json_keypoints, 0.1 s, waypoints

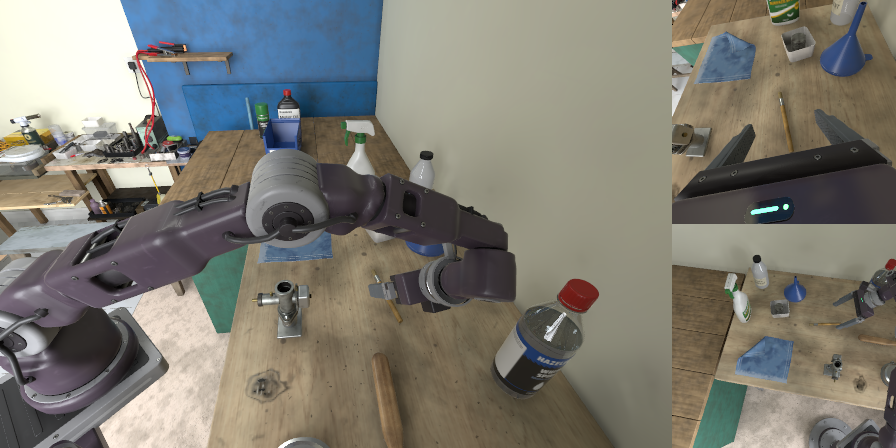R 556 -259 87, 36 54 -76, 83 -56 -1, 102. Camera 177 -405 539, 61 50 -61, 64 -77 0
{"arm": {"points": [512.9, -323.7, 178.4, 505.1, -224.8, 87.4, 606.5, -292.8, 86.6]}}

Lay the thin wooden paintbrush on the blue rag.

{"arm": {"points": [523.2, -305.2, 147.0, 531.9, -217.5, 55.8, 600.1, -263.2, 55.3]}}
